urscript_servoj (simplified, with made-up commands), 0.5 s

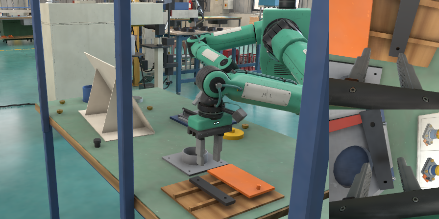R joints 78 -4 -106 118 -155 76 -3, 374 220 847, 50 52 -69, 48 49 73, 42. L joints -47 58 65 94 70 -103 -69, 255 773 863, 1 -1 -100, 70 72 0, 42. Torso joints 575. Base. Camera 139 1688 1262, 24 -93 -28, -97 -25 1
right: servoj([1.3541, -0.0627, -1.8485, 2.0554, -2.7116, 1.3325, -0.0476])
right: rq_move(158)
left: servoj([-0.8245, 1.0162, 1.1274, 1.6350, 1.2231, -1.7968, -1.2128])
left: rq_move(157)
set_torso([0.575])
set_base([0.000, 0.000, 0.0000])

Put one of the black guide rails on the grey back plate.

right: servoj([1.3561, -0.0616, -1.8467, 2.0565, -2.7092, 1.3310, -0.0496])
left: servoj([-0.8292, 1.0564, 1.1508, 1.4586, 1.2024, -1.7603, -1.3559])
set_torso([0.574])
set_base([0.000, 0.000, -0.0002])
